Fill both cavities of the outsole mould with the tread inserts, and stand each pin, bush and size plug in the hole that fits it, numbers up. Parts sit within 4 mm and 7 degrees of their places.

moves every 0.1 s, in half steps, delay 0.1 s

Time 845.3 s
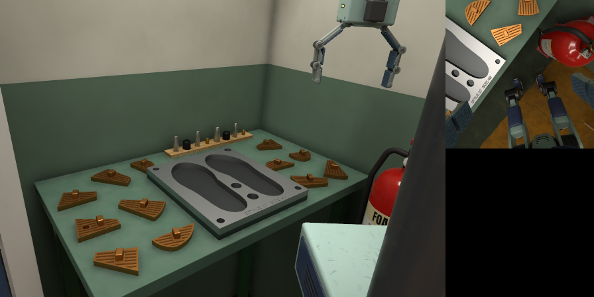C523 R569532427500600501600500502138e574437342

hold
B505500500
B518501500
B534503500
B545504499
B549504499
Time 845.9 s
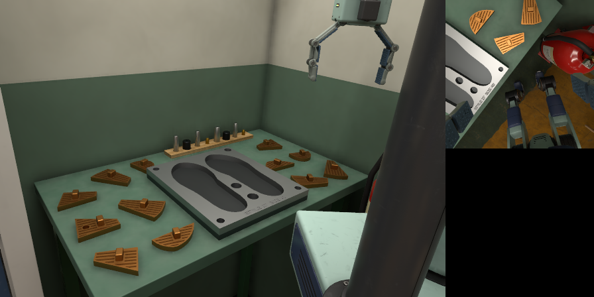C523 R568532436500600501600500502138e573437349

B545503500
B534502500
B517501500
hold
hold
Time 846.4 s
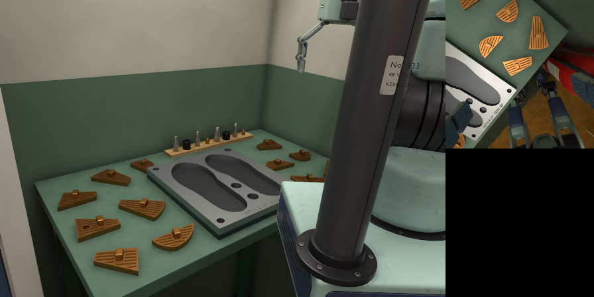C523 R566532455500600500600500502138e571437370

hold
hold
hold
hold
R500506506500498500460
R500518517500496500460
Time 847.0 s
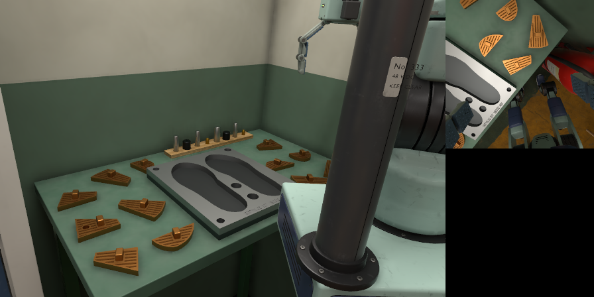C523 R567532454500600501600500502138e571437369

R501540543500492500460
R503562569500488500460
R502576588500484500460
R501582596500480500460
R501586603500478500460
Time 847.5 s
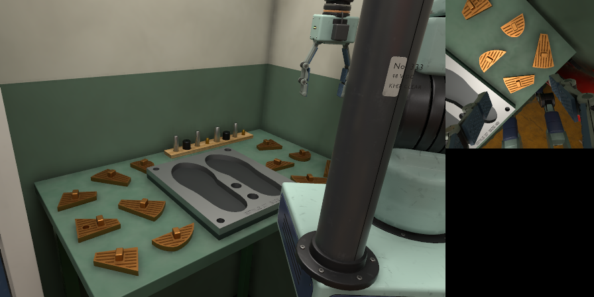C523 R567547470500600500599500513083e575442386

R504588601502480501460
R502586588503482499467
R502584565503486499500
R501584539
R502584518
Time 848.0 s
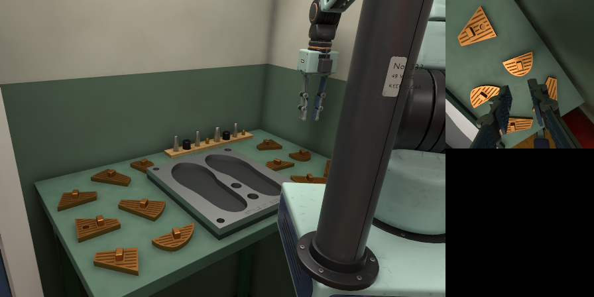C523 R567570492500600498596500529028e578460414

R501578504
R500568500
R500548500502498501500
R500526500
hold
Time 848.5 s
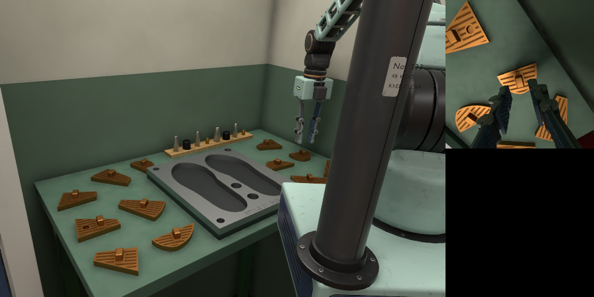C523 R567588494500600499596500529028e579468422

R501502498
hold
hold
R500510500502502501500
R500522500
R500532500
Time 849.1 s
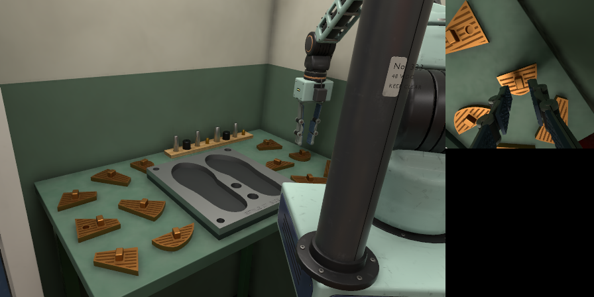C523 R567589494500600500596500529028e579469422

R500534500501502498500
R500530500
R498520499
hold
hold
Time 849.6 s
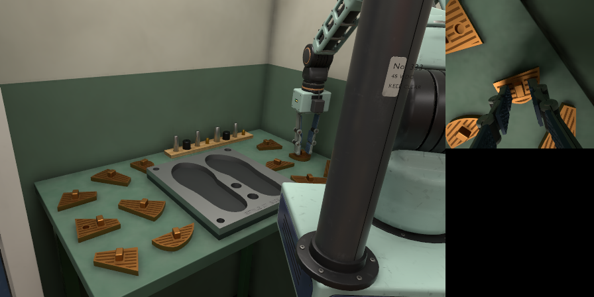C523 R567597493500600501596500528028e578472425

R502500501502500501472
hold
hold
hold
hold
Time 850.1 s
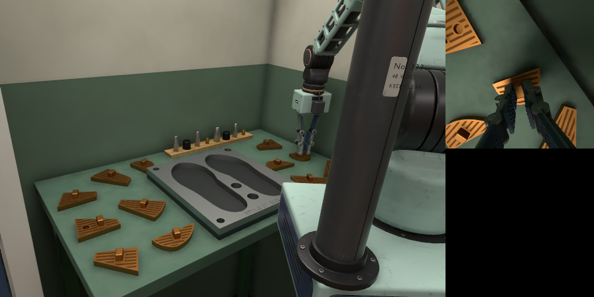C523 R568597494500600501596500528013e579472425

hold
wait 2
R498488499
R496476494500498500500
R485458477500496500500
R470448455498494499500
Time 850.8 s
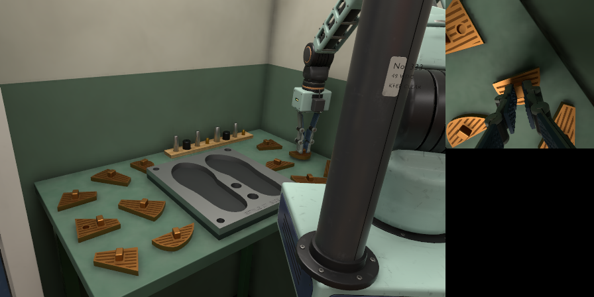C523 R567595493500600502596500528012e578470424

R452458427498490499500
R438482407498488499500
R430496394500486500500
R428498389498486499500e475456451
R428498389497486501500e475462453
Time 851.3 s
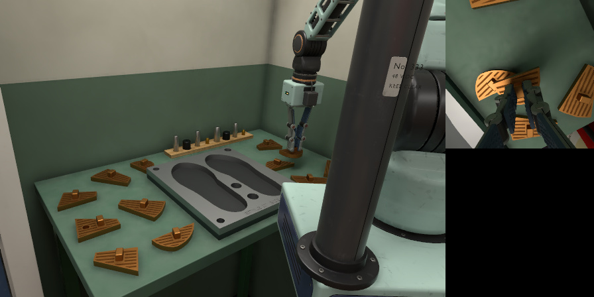C523 R554587473500600502593499537012e572456411

R428500393497486501500e470468453
R427500391497486501500
R428498389498486499500
R427498391498486499500
R428500393498486499500
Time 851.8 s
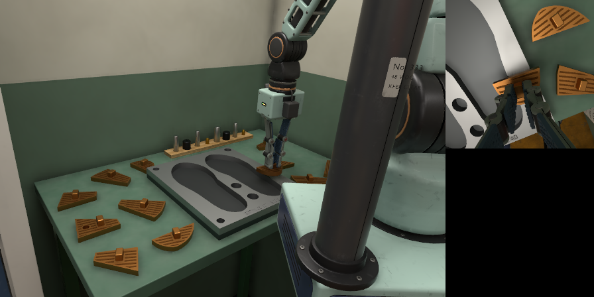C523 R534587443500600502587499549012e564447397

R430500394497486501500
R431500396497486501500
R440500408497488501500
R452500427499490502500
R471502457499494502500
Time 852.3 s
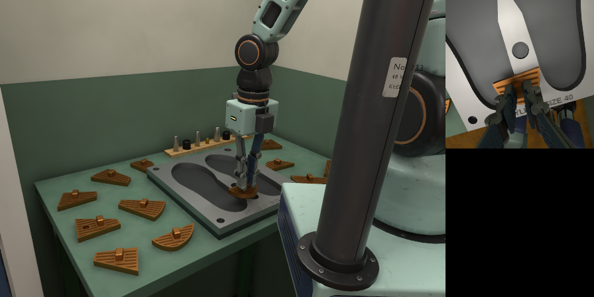C523 R516587414501600502580499560012e554443386

R484504479
R493504495
R498504499
hold
hold
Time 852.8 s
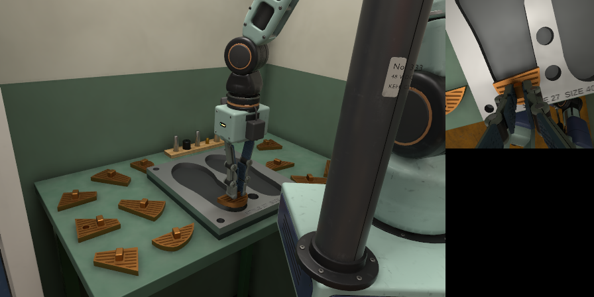C523 R511588408500600501578499562012e552443384

hold
R500502500500498500500
R500506500
R500508500498498499500
R498510499
R498510499
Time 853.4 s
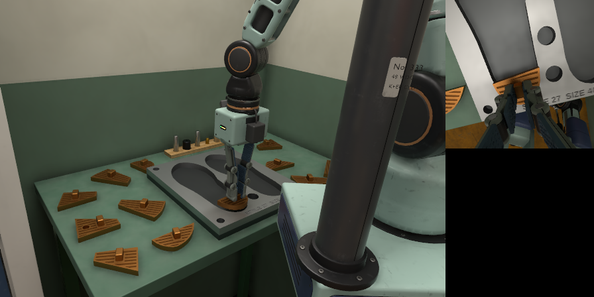C523 R511589408500600500578500563012e551443386

R500510500
R503510499
R501512498
R500510500
R500510500
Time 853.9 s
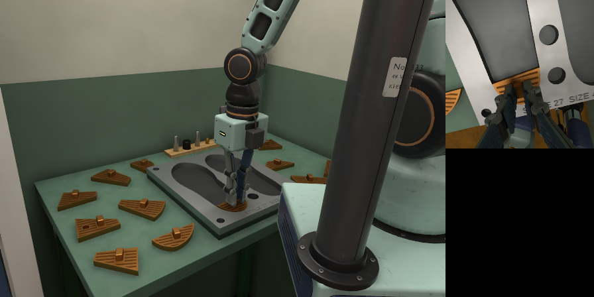C523 R511592408500600500578500563012e549445388

R500508500
R500506500
hold
hold
R500500500
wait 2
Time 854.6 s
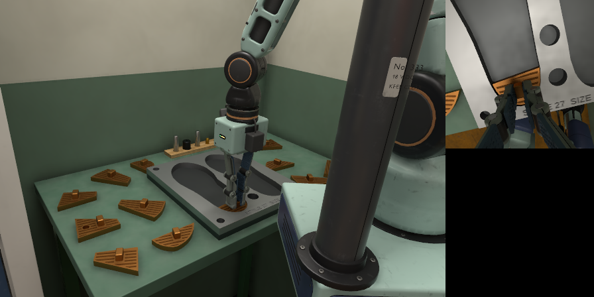C523 R511594408500600500578500563012e548446389

hold
R500500500500500500510
R500500500500500500508
hold
hold
hold
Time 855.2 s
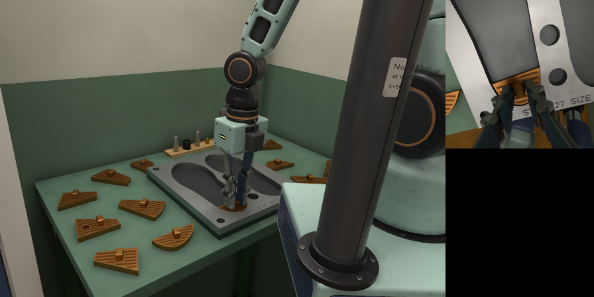C523 R511594408500600500578500563021e548446389

R500492500
R498480499
R496468494500506500500
R489460490500514500516
R472472477500532500500
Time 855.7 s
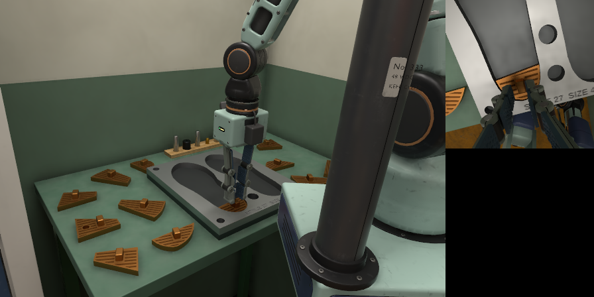C523 R511589407500600501580500561021e550444386

R454488464500554500500
R436500453500570500500
R429500444500580500500
R426500441500586500500
R428500442500584500500
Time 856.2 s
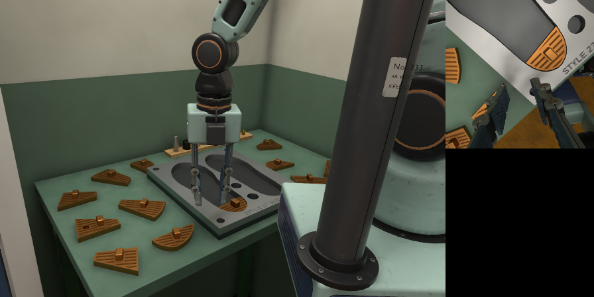C523 R496586395500600501600500506037e543443378

R425500443499584502500
R424500440501588503500
R426500441502588501500
R426500441499586502500
R427500444499582502500
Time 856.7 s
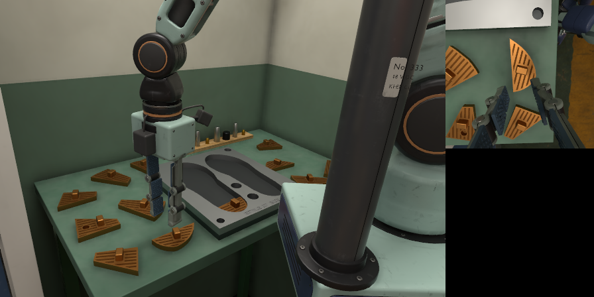C523 R475586379501600501574500432037e529446369

R430500447501580503500
R442502454502566501500
R457506465500550500500
R475516482499530502500
R491524495499512502500e481512489
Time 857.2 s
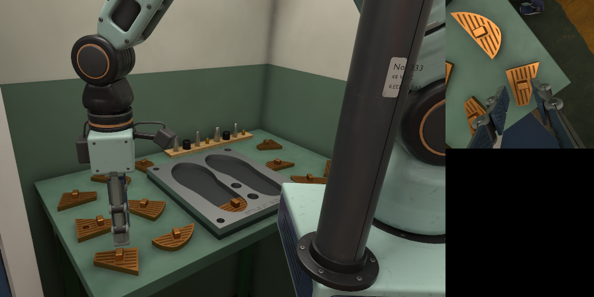C523 R460587367501600501522500402037e518451359

R499524497
R501516498
R500508500
hold
hold
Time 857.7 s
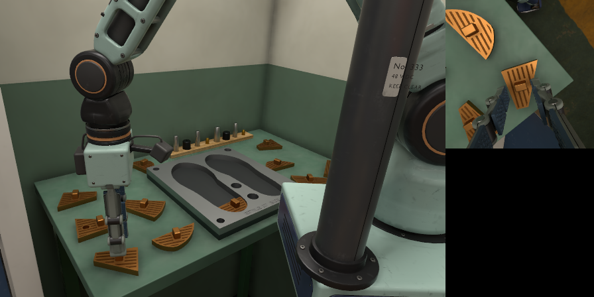C523 R459591367500600500520500402037e515454358

R498506499
R498514499e489508490
R499522497e486512486
R499524497e484512490
R500520500
R498512499
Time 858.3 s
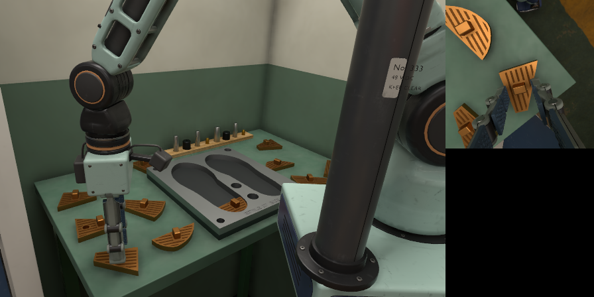C523 R459595366500600500520500402037e512456356

R500506500
hold
R502500501500500500473
R500500500
hold
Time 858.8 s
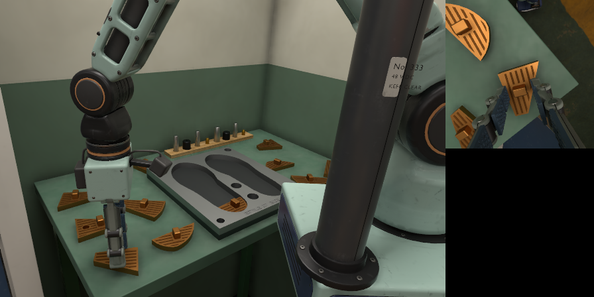C523 R459597366500600500520500402035e511457356

R500502500
hold
hold
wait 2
R500490500
R501472503500496500500
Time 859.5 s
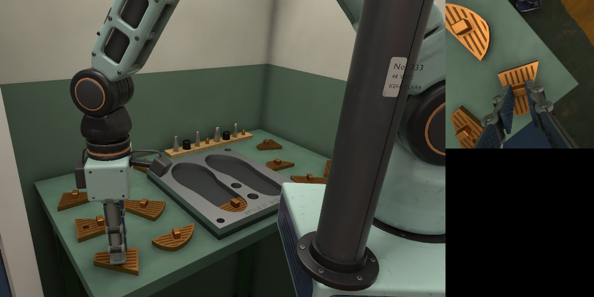C523 R459597366500600500520500402019e511457356

R507444509500482500500
R515426516500464500500
R525442526500444500500
R532468535498426499500
R534488540498416499500
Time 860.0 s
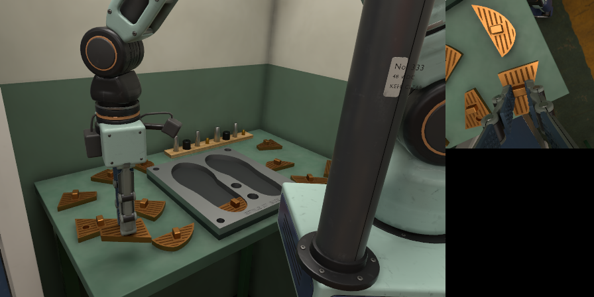C523 R463583371500600501551501414019e521449358

R536496541501414498500
R536498541501414498500
R537500539498414499500
R537500539498414499500
R536500541500412500500
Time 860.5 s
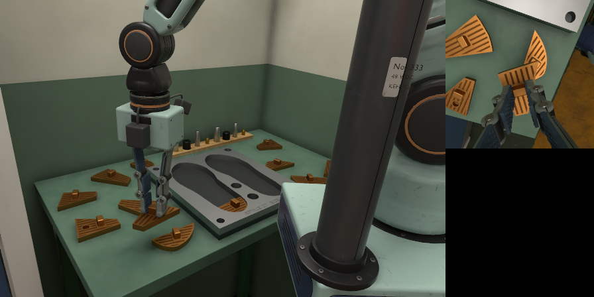C523 R473582382500600500598500478019e529446368

R534498540500414500500
R536500541501412498500
R539500540501412498500
R537498539500412500500
R536498541498414499500
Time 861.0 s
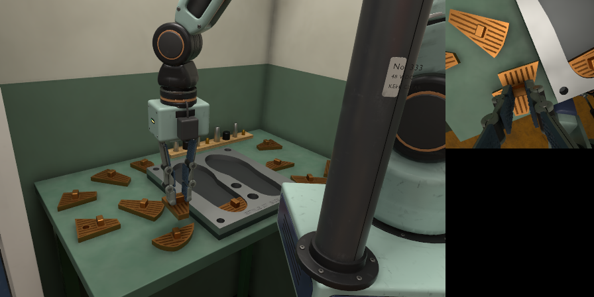C523 R483582393500600501583500556019e536445376

R538500542499412497500
R536500541500412500500
R537500539500412500500
R539500540500412500500
R536500541500414500500
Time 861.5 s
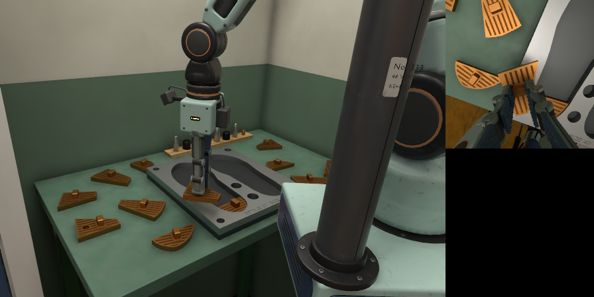C523 R493582404500600500515500599019e545444384

R536498541500412500500
R533498538501418498500
R529500532501430498500
R521506525500448500500
R512516513500470500500
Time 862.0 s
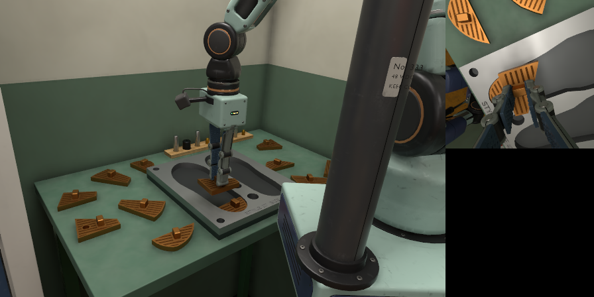C523 R502582414500600500445500584019e553445391

R505526504500486500500
R500524500
R500516500
R500506500
hold
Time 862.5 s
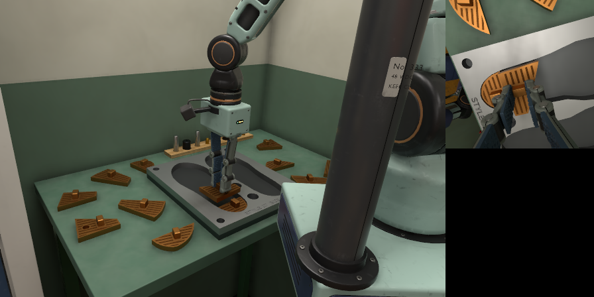C523 R503588415500600500437500578019e553448395

hold
hold
R500504500499500502500
R502506501
R502510501
R500510500
